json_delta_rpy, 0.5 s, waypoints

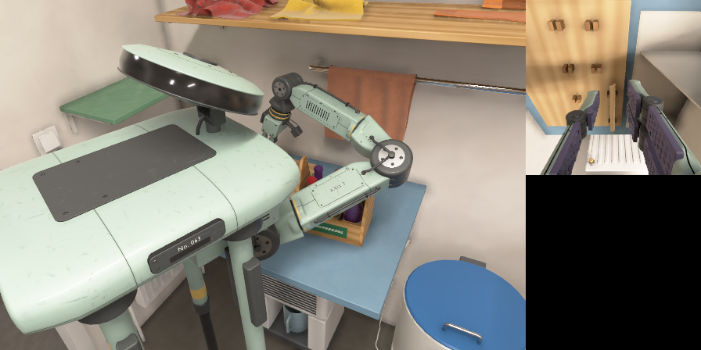R 489 272 198, -12 32 -94, -94 -35 0, 32. Base. Camera -157 -571 817, 49 67 -56, 78 -63 -6

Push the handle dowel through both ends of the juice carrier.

{"arm": {"position": {"x": -36.1, "y": 100.3, "z": -87.1}, "rotation": {"roll": 0.4, "pitch": -0.3, "yaw": -0.1}}, "base": {"forward": 0.1, "left": 0.0, "turn_left": 0.0}}
